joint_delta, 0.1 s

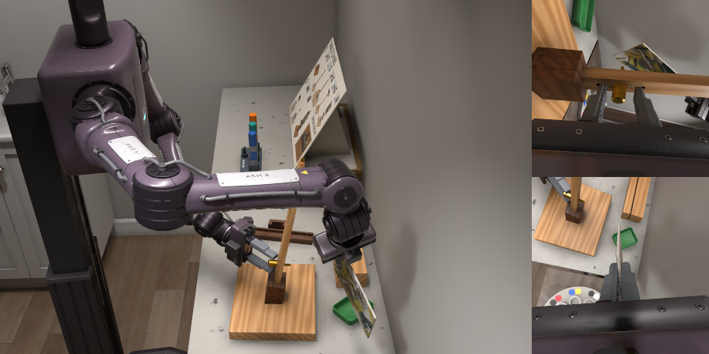R joints 97 68 -103 78 -69 34 1, 531 -368 327, 12 53 -84, 96 16 24, 3. L joints 15 17 -85 83 35 1 -58, 402 -158 143, 69 -71 -15, 17 -4 98, 36. Torso joints 915. Base. Camera 287 -1319 1161, 8 83 -55, 99 -12 -4

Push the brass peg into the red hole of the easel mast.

R500501500501500500500497 L498500499501502500498500 B500500500
